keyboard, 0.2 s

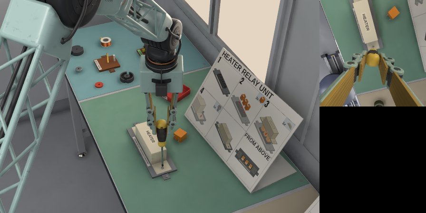R 3 996 1028, 0 100 0, 100 0 -1, 32. Base. Camera 1206, 0 67 75, 100 0 0

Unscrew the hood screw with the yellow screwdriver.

> w1 e18 x31
